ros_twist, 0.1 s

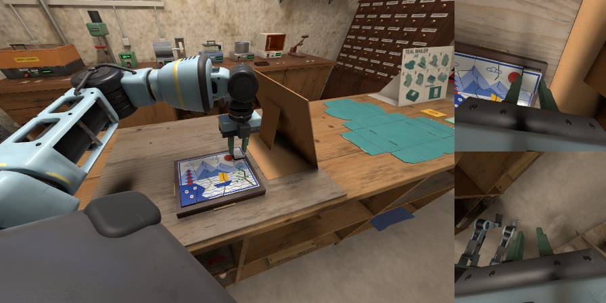R 414 -229 103, 0 0 -100, 50 -87 0, 25. L 531 256 67, 1 1 -100, 82 -58 0, 33. Base. Head 38 41. Camera 213 52 388, 59 46 -66, 61 -79 0

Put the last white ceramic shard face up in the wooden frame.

right_twist: {linear: {x: 0.000, y: 0.000, z: 0.000}, angular: {x: 0.00, y: 0.00, z: 0.00}}
right_gripper: {position: 0.025}
left_twist: {linear: {x: -0.006, y: 0.005, z: -0.022}, angular: {x: 0.00, y: 0.00, z: 0.00}}
left_gripper: {position: 0.000}
cmd_vel: {linear: {x: 0.000, y: 0.000}, angular: {z: 0.00}}
head: {pan: 0.00, tilt: 0.00}
